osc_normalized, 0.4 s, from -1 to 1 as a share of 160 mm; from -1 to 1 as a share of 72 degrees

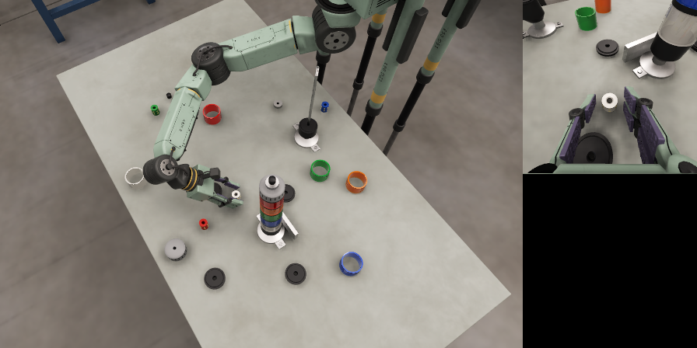R 680 170 30, -61 36 -71, 51 86 0, 46. Base. Camera 870 628 1117, -24 -38 -89, -83 55 -1

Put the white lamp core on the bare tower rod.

[0.000, 0.000, 0.000, 0.000, 0.000, 0.000, 0.69, 0.000, 0.000, 0.000]
